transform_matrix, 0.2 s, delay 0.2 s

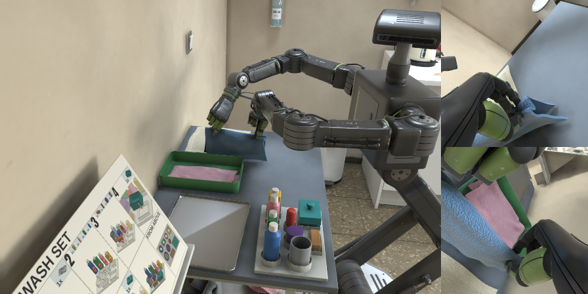R 578 -255 121, 44 -11 -89, 24 97 0, 0, tips 16 38 123, 17 55 123, 6 45 63, -10 43 56, -22 42 51. L 411 -211 120, 18 -6 -98, 23 97 -2, 0, tips 17 -38 121, 23 -62 124, 5 -40 122, -10 -43 56, -22 -42 51. Base. Camera 639 1171 818, -5 -88 -47, -100 5 1
right matrix: -0.868 0.237 0.437 0.578 0.211 0.971 -0.108 -0.255 -0.450 -0.002 -0.893 0.121; gripper: 0.000; thumb: 0.016 0.038 0.123; index: 0.017 0.055 0.123; middle: 0.006 0.045 0.063; ring: -0.010 0.043 0.056; little: -0.022 0.042 0.051
left matrix: -0.955 0.235 0.182 0.411 0.227 0.972 -0.060 -0.211 -0.191 -0.016 -0.982 0.120; gripper: 0.000; thumb: 0.017 -0.038 0.121; index: 0.023 -0.062 0.124; middle: 0.005 -0.040 0.122; ring: -0.010 -0.043 0.056; little: -0.022 -0.042 0.051
base: 0.000 0.000 0.000

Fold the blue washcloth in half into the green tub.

right matrix: -0.866 0.238 0.440 0.626 0.211 0.971 -0.110 -0.267 -0.453 -0.002 -0.892 0.119; thumb: 0.017 0.049 0.118; index: 0.019 0.044 0.119
left matrix: -0.954 0.234 0.185 0.461 0.226 0.972 -0.061 -0.223 -0.194 -0.017 -0.981 0.118; thumb: 0.016 -0.041 0.120; index: 0.023 -0.061 0.124; middle: 0.005 -0.039 0.121
